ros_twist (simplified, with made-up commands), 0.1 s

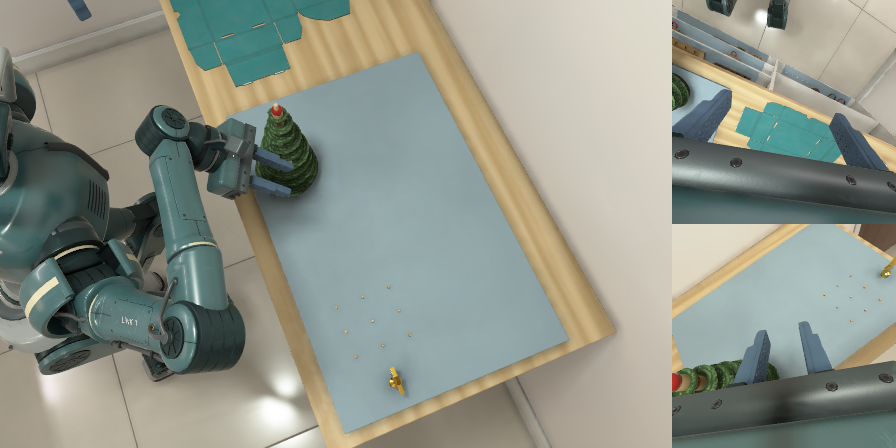R 407 -248 255, 59 -48 -65, -64 -77 -1, 34. L 287 209 345, 0 0 -100, 0 100 0, 110. Base. Camera 259 -613 1116, 19 27 -94, 82 -58 0

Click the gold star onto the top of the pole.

right_twist: {linear: {x: -0.007, y: -0.220, z: -0.077}, angular: {x: 0.04, y: 0.02, z: -0.56}}
right_gripper: {position: 0.034}
left_twist: {linear: {x: 0.000, y: 0.000, z: 0.000}, angular: {x: 0.00, y: 0.00, z: 0.00}}
left_gripper: {position: 0.110}
cmd_vel: {linear: {x: 0.000, y: 0.000}, angular: {z: 0.00}}
